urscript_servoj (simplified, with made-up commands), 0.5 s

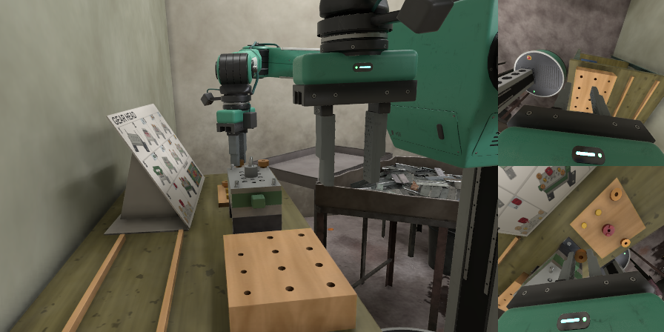R joints 97 38 -98 114 -87 84 -70, 515 -131 961, 1 0 -100, -58 -81 -1, 23. L joints 108 69 -96 124 -78 95 -39, 456 329 1044, -1 0 -100, 100 -7 -1, 39. Torso joints 607. Camera 617 655 1141, -16 -96 -24, -99 17 -4
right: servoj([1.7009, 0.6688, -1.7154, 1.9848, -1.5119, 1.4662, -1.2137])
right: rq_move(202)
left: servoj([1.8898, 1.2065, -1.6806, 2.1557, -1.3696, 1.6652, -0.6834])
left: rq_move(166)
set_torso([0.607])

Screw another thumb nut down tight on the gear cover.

right: servoj([1.7170, 0.5551, -1.6422, 1.8918, -1.4628, 1.5268, -2.2513])
right: rq_move(255)
left: servoj([1.8877, 1.2070, -1.6818, 2.1563, -1.3721, 1.6629, -0.6839])
set_torso([0.608])
